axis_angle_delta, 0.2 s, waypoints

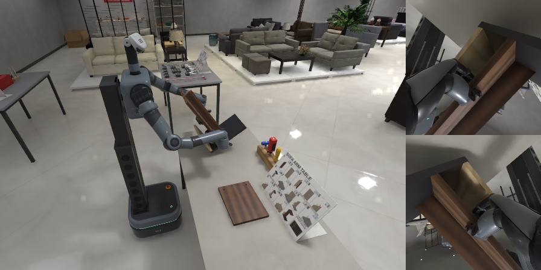R 521 -83 953, 21 95 22, -65 31 -70, 13, tips 21 34 123, 25 65 125, 6 62 124, -13 55 119. L 521 91 951, 16 -97 21, 67 26 70, 12, tips 21 -33 123, 25 -63 125, 6 -60 124, -13 -54 119. Base. Camera 127 -1332 1799, 21 80 -56, 96 -26 -1

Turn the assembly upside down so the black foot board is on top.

right position: 1.3 -0.3 1.7; rotation: 0.07 -0.98 -0.16 10.7; gripper: 0.0; thumb: -0.2 4.1 -2.4; index: -0.3 -3.2 -1.5; middle: 0.0 -1.4 -0.7; ring: 0.0 -0.4 -0.1
left position: 1.2 -0.3 1.5; rotation: -0.12 -0.99 0.10 10.2; gripper: 0.0; thumb: 0.0 -4.3 -2.5; index: -0.3 3.3 -1.6; middle: 0.0 1.3 -0.6; ring: 0.0 0.3 -0.1
base: 0.0 0.0 0.0
